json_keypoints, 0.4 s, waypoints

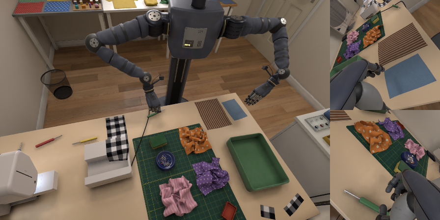R 343 -216 813, 0 0 -100, 89 45 0, 15, tips 17 25 106, 17 68 108, 6 44 75, -10 40 66, -22 39 60. L 300 446 873, 0 0 -100, -44 90 0, 96, tips 15 12 123, 21 -106 124, 4 -106 125, -13 -107 122, -28 -104 102. Base. Camera 967 -260 1677, -58 10 -81, 7 99 8
{"right": {"points": [342.4, -216.1, 932.8, 326.7, -223.8, 812.8, 358.4, -207.9, 812.8], "thumb": [16.9, 25.5, 106.5], "index": [17.2, 68.3, 107.6], "middle": [6.2, 43.5, 74.7], "ring": [-10.1, 40.2, 66.4], "little": [-21.7, 38.9, 59.9]}, "left": {"points": [300.0, 446.0, 992.7, 274.9, 497.7, 872.4, 325.9, 393.5, 872.9], "thumb": [15.1, 12.0, 123.1], "index": [21.1, -105.7, 124.2], "middle": [4.0, -106.2, 125.3], "ring": [-12.5, -106.9, 121.6], "little": [-28.2, -104.4, 102.2]}, "base": [0.0, 0.0, 0.000]}

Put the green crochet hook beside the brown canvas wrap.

{"right": {"points": [339.0, -219.2, 864.3, 323.3, -226.9, 744.3, 355.1, -211.0, 744.4], "thumb": [16.9, 25.0, 106.0], "index": [17.2, 68.6, 107.3], "middle": [6.2, 43.6, 75.2], "ring": [-10.1, 40.2, 66.6], "little": [-21.1, 39.0, 60.2]}, "left": {"points": [300.3, 445.9, 992.6, 275.0, 497.6, 872.4, 326.0, 393.4, 872.8]}}
